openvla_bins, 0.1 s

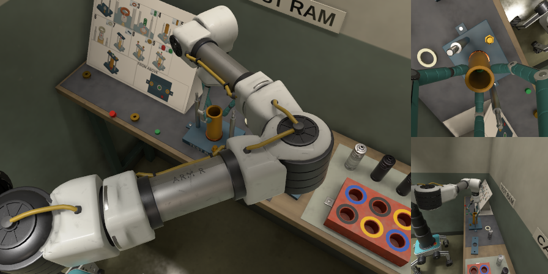R 25 -67 1031, 1 57 82, -100 -4 3, 40, tips 0 -26 198, 23 13 199, -23 13 199. Base. Camera 938, 0 -57 -82

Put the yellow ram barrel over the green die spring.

128 129 130 128 127 127 36 128 125 130 133 131 130 123 131 131 128 128 128
